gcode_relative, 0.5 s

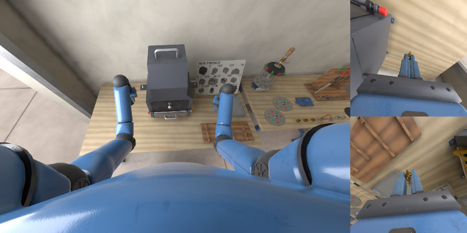R 543 -341 161, 4 -3 -100, 45 89 -1, 17. L 612 265 234, 21 5 -98, -19 98 1, 3. Base. Camera 96 -4 905, 48 -3 -88, -6 -100 0

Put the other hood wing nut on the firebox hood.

T1 G91 G1 X71.3 Y39.8 Z55.7 A-0.7 B1.2 C29.4 S0.3
T2 G91 G1 X48.5 Y-18.2 Z46.2 A2.6 B5.8 C-28.4 S0.0
